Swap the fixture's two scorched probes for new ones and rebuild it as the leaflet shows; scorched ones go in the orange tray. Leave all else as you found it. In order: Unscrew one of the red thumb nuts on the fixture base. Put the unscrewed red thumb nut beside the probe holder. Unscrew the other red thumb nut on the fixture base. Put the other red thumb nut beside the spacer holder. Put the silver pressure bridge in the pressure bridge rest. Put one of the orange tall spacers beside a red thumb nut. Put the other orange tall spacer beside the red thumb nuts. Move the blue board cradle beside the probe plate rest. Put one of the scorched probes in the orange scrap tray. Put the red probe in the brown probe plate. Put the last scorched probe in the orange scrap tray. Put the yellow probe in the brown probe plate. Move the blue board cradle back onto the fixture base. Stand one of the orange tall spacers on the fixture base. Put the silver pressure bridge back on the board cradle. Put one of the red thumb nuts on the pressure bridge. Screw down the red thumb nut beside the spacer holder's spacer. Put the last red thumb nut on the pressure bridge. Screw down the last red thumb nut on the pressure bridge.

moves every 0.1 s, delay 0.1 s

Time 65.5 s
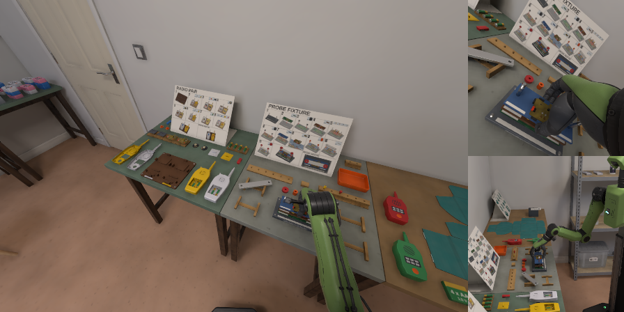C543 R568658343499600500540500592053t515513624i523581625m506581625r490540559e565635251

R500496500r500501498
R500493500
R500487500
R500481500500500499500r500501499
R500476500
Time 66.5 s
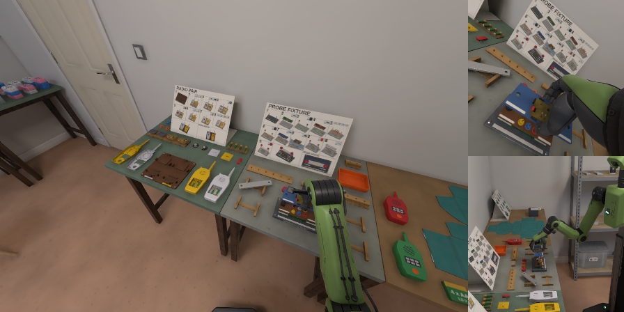C543 R568643343502600499540500592053t515513624i523581625m506581625r490542556e566633258

hold
hold
B503500496
B512500483
B524499466
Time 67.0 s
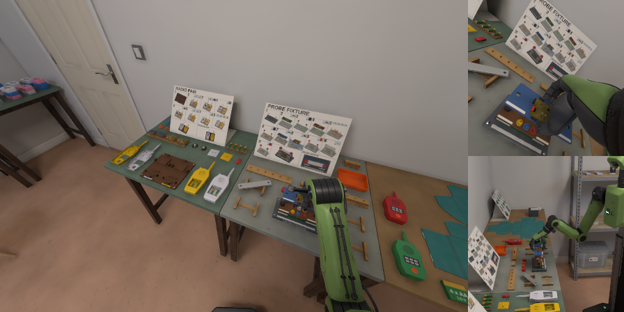C543 R568643343502600499540500592053t515513624i523581625m506581625r490542556e566633259

R501501502 B534499452
B539498446
R501501501 B539498445
R501500499500500500500 B534499453
B523499469
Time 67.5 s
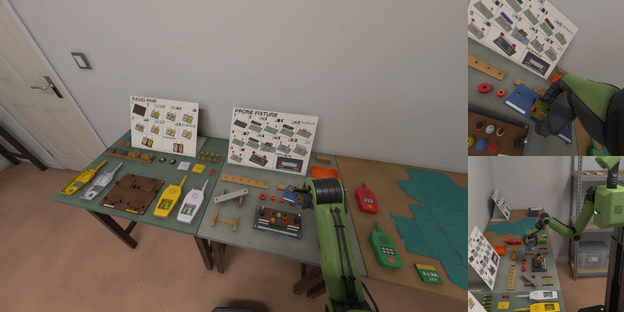C543 R568643343502600499540500592053t515513624i523581625m506581625r490542556e566633258

R499498499 B510500486
hold
hold
hold
hold
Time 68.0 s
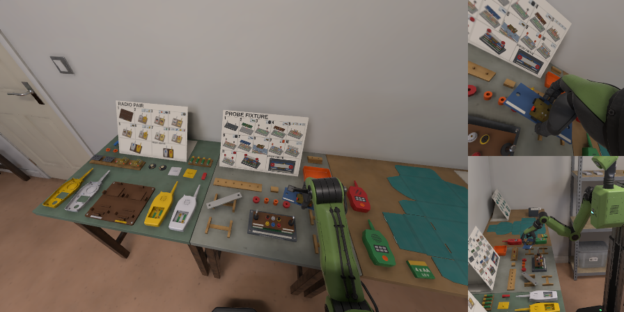C543 R568643343502600499540500592053t515513624i523581625m506581625r490542556e566633259

hold
hold
hold
R505501499500502500500 B500500500
R511503499500505500500
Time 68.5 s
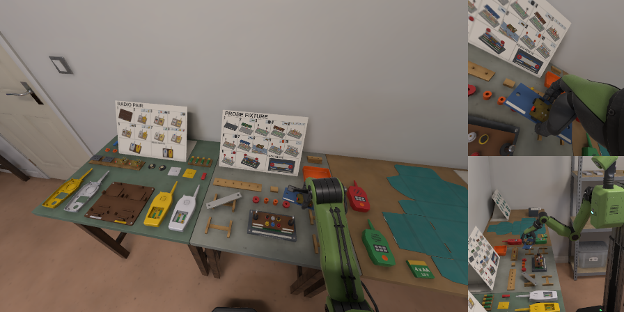C543 R569643343502600499541500591053t515513624i523581625m506581625r490542556e567633258

R520505497500510501500
R527506495501514501500
R532508494501515500500
R533512494500516500500
R532519495500515501500
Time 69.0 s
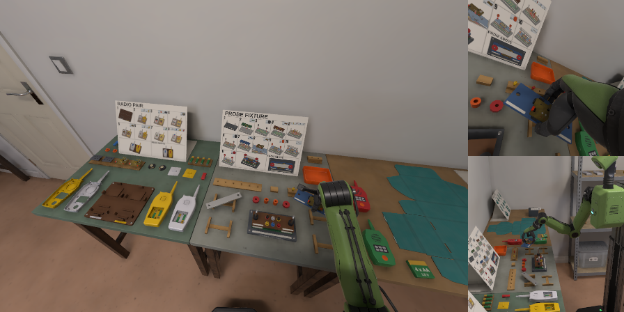C543 R583648341500600499562500578053t515513624i523581625m506581625r490542556e577630254

R529527496501511500500
R521535496t500517498i500492500r500501499
R512537497500500500500
R505531499500497500500
R501523500500496500500
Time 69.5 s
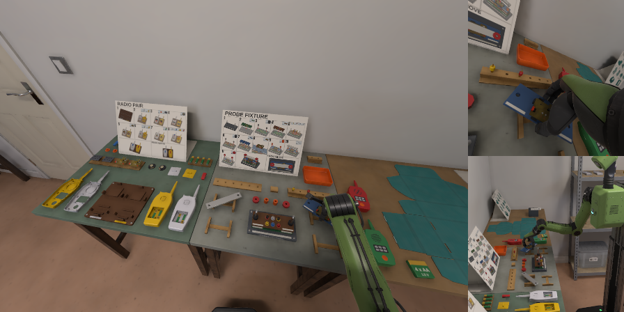C543 R593665339500600500568500573053t515514624i524581626m506582625r490543555e580630248

R500514500
R500508500500498500500t501512498i500494499m499494499
R500503500t500504500i500498500m500498500
R500502499t500499500i500501500m500501500
R500501499t500498500i500502500m500502500
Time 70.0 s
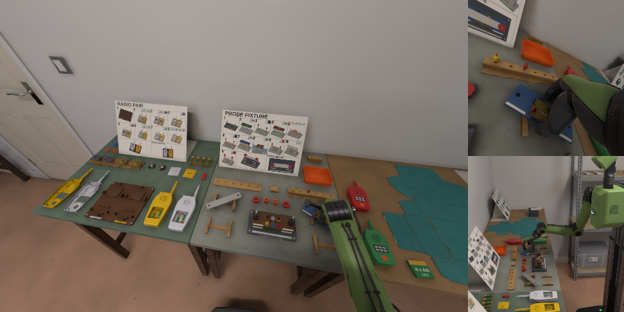C543 R593669339500600500566500575055t514512624i524582626m506582626r490543555e579631247

Rt500497500i500503500m500503500
Rt500496500i500504500m500504500
Rt500493500i500506500m500506500r500498504
Rm500504500r500497506
Rr500498508
R500497500
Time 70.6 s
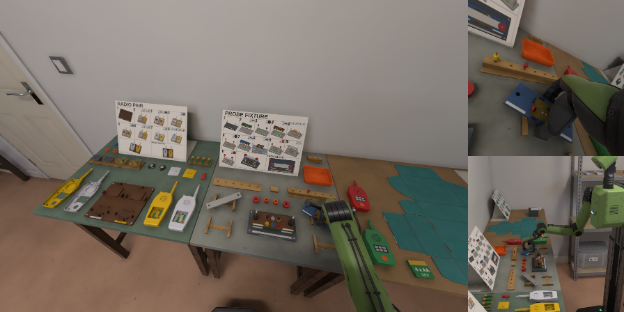C543 R593670339500600500566500575070t514505624i524589626m506589626r490541560e579631247

R500492500500501500500r500500504
R497484501500502500500r500500503
R493475502
R491475502
R492481501t501500500
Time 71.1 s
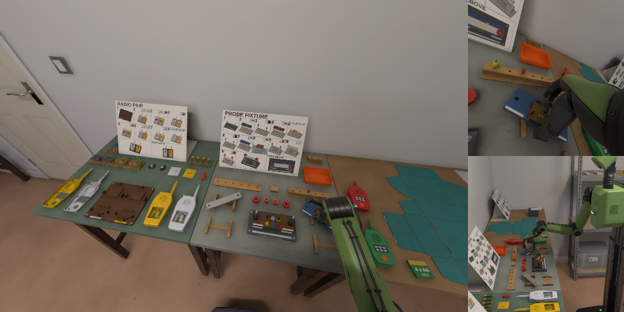C543 R591662340500600500567500574071t514504624i524590626m506589626r490540566e580630249

R495490500500500500500
R498496500
hold
hold
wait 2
Rt500498500i499502500m500495499
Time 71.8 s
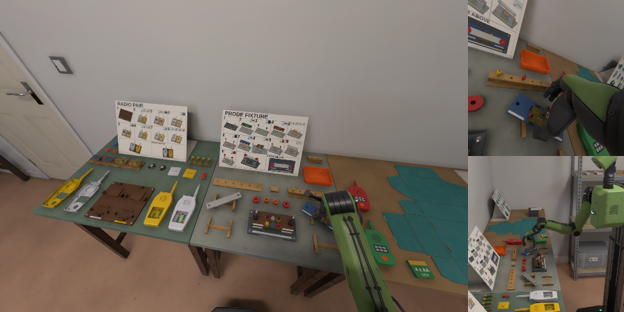C543 R589658340500600500567500574071t515504624i524590626m506589626r490540566e579630250

Rt500493500i496508500m499477490
Rt500488500i493513499m499462472
Rt500486499i493513498m500463459
Ri497508498m499478463
Ri498503499m501492477
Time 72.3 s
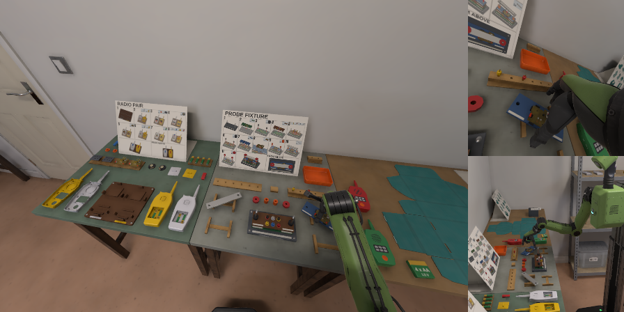C543 R589658340500600500567500574071t515490623i517605624m505545585r490540566e579630250

Ri498501500
Rm501500496
Rm500500498
R497497501500499500500t500513501i499493501
R492493501500498500500t500517501i500488501
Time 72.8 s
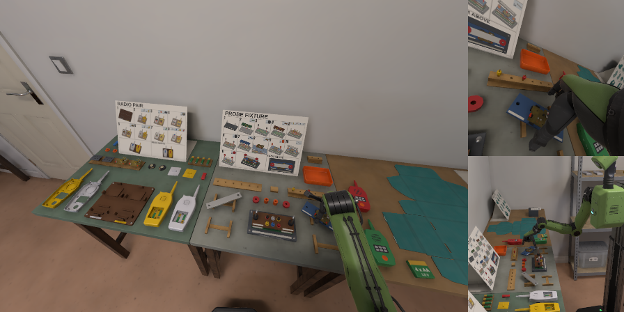C543 R589657340500600500567500575067t515491624i515602625m506544574r490540566e579630250

R483487500500495500500t500515501i500488501
R473479499500490500500t500512500i500493499
R464475500500487500500t500514500i500492499
R459476499500484500500t500514500i500490500
R457482498500482500500t500512500i500488500
